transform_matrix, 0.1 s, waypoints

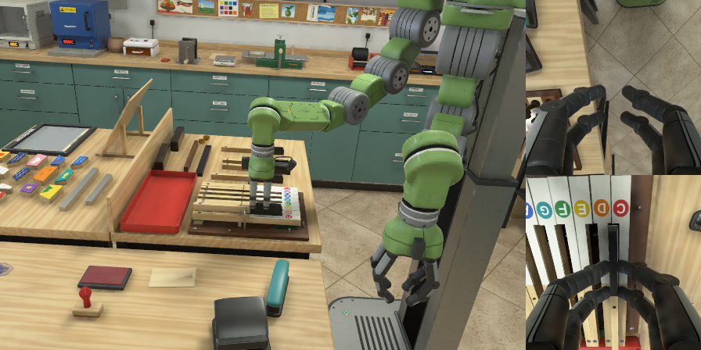R 519 152 81, 0 -1 -100, -1 100 -1, 4, tips 18 -10 146, 18 11 146, -18 10 146, -18 -10 146. L 264 585 172, 0 0 -100, -100 10 0, 18, tips 19 17 147, 18 -17 146, -18 -17 146, -18 17 146. Base. Camera 519 1176 677, 0 -90 -45, -100 -2 6
right matrix: -1.000 -0.010 0.000 0.519 -0.010 1.000 -0.006 0.152 0.000 -0.006 -1.000 0.081; gripper: 0.004; thumb: 0.018 -0.010 0.146; index: 0.018 0.011 0.146; middle: -0.018 0.010 0.146; ring: -0.018 -0.010 0.146
left matrix: -0.096 -0.995 -0.001 0.264 -0.995 0.096 -0.001 0.585 0.001 0.001 -1.000 0.172; gripper: 0.018; thumb: 0.019 0.017 0.147; index: 0.018 -0.017 0.146; middle: -0.018 -0.017 0.146; ring: -0.018 0.017 0.146
base: 0.000 0.000 0.000

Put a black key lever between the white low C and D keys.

right matrix: -1.000 0.000 0.001 0.519 0.000 1.000 0.003 0.152 -0.001 0.003 -1.000 0.071; gripper: 0.000; thumb: 0.018 0.007 0.139; index: 0.018 -0.014 0.134; middle: -0.018 -0.012 0.134; ring: -0.018 0.014 0.134
left matrix: -0.104 -0.995 0.001 0.264 -0.995 0.104 0.001 0.585 -0.001 -0.001 -1.000 0.172; thumb: 0.019 0.018 0.146; index: 0.018 -0.018 0.146; ring: -0.018 0.018 0.146
